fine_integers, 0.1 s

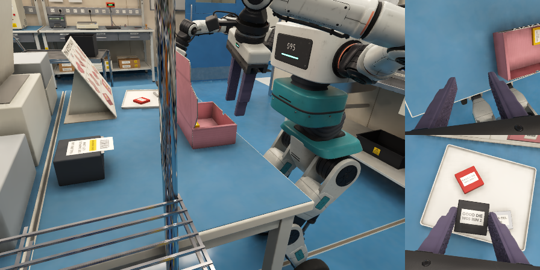R 540 -381 95, 46 -2 -89, -3 -100 1, 55. L 465 252 202, -1 -26 -97, -3 -96 26, 56. Base. Camera 746 837 431, -28 -85 -45, -95 30 3
54011,-38125,9453,30388,-366,7472,5476,46495,25177,20195,28763,-402,-90,5609,0,0,0

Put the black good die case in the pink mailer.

50248,-33339,9759,30517,-262,7346,4783,46516,25194,20153,28767,-395,-82,5608,-1,6,2
